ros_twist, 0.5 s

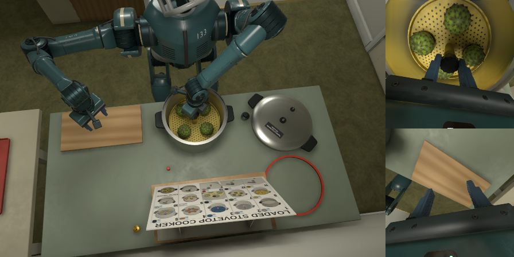R 361 -359 1023, 0 0 -100, 70 -72 0, 68. L 342 13 948, 0 0 -100, -71 71 0, 34. Base. Camera 767 -54 1962, -33 5 -94, 12 99 1

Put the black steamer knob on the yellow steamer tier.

right_twist: {linear: {x: 0.000, y: 0.000, z: 0.000}, angular: {x: 0.00, y: 0.00, z: 0.00}}
right_gripper: {position: 0.068}
left_twist: {linear: {x: 0.000, y: 0.000, z: -0.024}, angular: {x: 0.00, y: 0.00, z: 0.00}}
left_gripper: {position: 0.023}
cmd_vel: {linear: {x: 0.000, y: 0.000}, angular: {z: 0.000}}
